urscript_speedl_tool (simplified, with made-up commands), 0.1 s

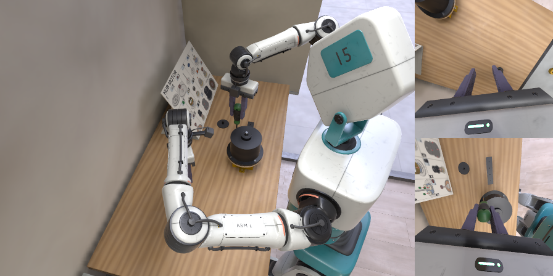R 90 817 841, 0 100 0, 88 0 -48, 32. L -102 826 565, 0 100 0, 26 0 -96, 50. Base. Camera 1052, -3 75 66, 100 4 0

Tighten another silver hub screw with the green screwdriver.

right: speedl(in_tool([0.007, 0.000, -0.008, 0.01, 0.02, -1.27]), a=5)
right: rq_move(255)
left: speedl(in_tool([0.000, 0.000, 0.000, 0.00, 0.00, 0.00]), a=5)
left: rq_move(156)
set_base([0.000, 0.000, 0.00])
